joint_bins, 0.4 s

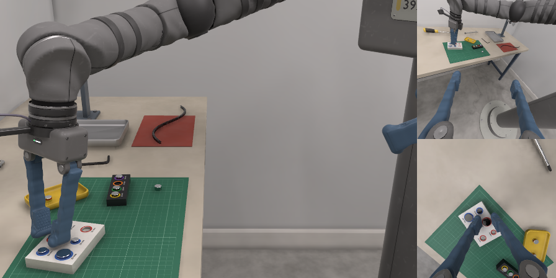R joints 71 22 -70 47 -141 92 -18, 733 -242 34, 17 4 -99, 22 -97 0, 24. L joints 15 41 -7 133 -116 94 -53, 397 110 223, 14 -85 -51, -97 -21 9, 124. Camera 947 347 409, -62 -69 -37, -75 67 0

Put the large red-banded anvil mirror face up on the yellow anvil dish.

129 128 128 128 128 129 127 31 128 128 128 128 128 128 128 255
